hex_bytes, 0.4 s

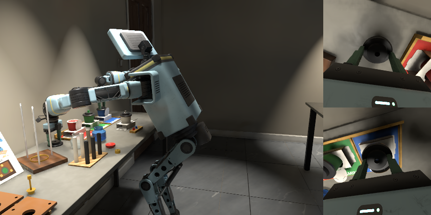R -479 419 1963, 0 100 0, 28 0 96, 54. L -643 512 1430, 0 100 1, 28 -1 96, 72. Base. Camera 533, 0 21 98, 100 1 0

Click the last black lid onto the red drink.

8017F87FE8008097FD5E48037FF80D80F8057FC876800800800
